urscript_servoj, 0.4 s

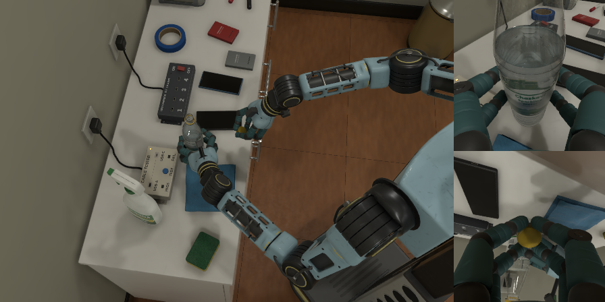R joints 67 -8 -85 57 64 -52 -94, 523 201 117, 24 48 -84, -93 35 -7, 2, tips 19 -9 130, 19 10 130, -19 11 131, -19 -11 130. L joints 1 16 10 88 60 -33 41, 599 327 81, 90 -23 -38, -25 -97 0, 50, tips 19 33 131, 19 -34 131, -19 -34 131, -19 33 131. Torso joints 759. Camera 22 589 1314, 36 -23 -90, -58 -81 -2
servoj([1.1662, -0.1428, -1.4797, 0.9958, 1.1245, -0.9056, -1.6484]) # right
rq_move(251) # right
set_thumb([0.019, -0.009, 0.130]) # right
set_index([0.019, 0.010, 0.130]) # right
set_middle([-0.019, 0.011, 0.131]) # right
set_ring([-0.019, -0.011, 0.130]) # right
servoj([0.0091, 0.2812, 0.1706, 1.5366, 1.0461, -0.5805, 0.7221]) # left
rq_move(141) # left
set_thumb([0.019, 0.033, 0.131]) # left
set_index([0.019, -0.034, 0.131]) # left
set_middle([-0.019, -0.034, 0.131]) # left
set_ring([-0.019, 0.033, 0.131]) # left
set_torso([0.759])

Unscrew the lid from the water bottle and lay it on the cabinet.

servoj([0.9834, -0.2810, -1.5188, 0.6955, 0.9438, -0.6099, -1.4501]) # right
rq_move(255) # right
set_thumb([0.019, -0.002, 0.127]) # right
set_index([0.019, 0.000, 0.125]) # right
set_middle([-0.019, -0.002, 0.125]) # right
set_ring([-0.019, 0.001, 0.125]) # right
servoj([0.0103, 0.2805, 0.1698, 1.5359, 1.0415, -0.5822, 0.7258]) # left
rq_move(174) # left
set_thumb([0.019, 0.026, 0.130]) # left
set_index([0.019, -0.021, 0.129]) # left
set_middle([-0.019, -0.022, 0.129]) # left
set_ring([-0.019, 0.020, 0.129]) # left
